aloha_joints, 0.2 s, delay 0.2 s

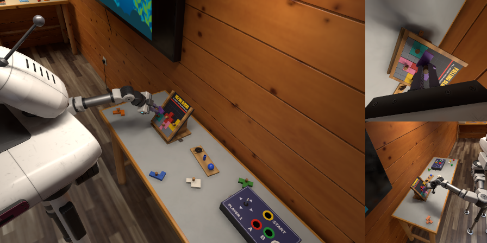R joints -87 88 83 118 104 54 28, 775 165 155, 70 -17 -70, 67 51 54, 12. Torso joints 571. Base. Camera 38 -605 1006, 59 46 -66, 66 -74 8
[-1.512, 1.530, 1.441, 2.056, 1.811, 0.946, 0.491, 0.11, 0.571, 0.000, 0.000, 0.000]

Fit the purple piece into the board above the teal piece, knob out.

[-1.443, 1.462, 1.474, 1.991, 1.928, 0.880, 0.376, 0.00, 0.571, 0.000, 0.000, 0.000]
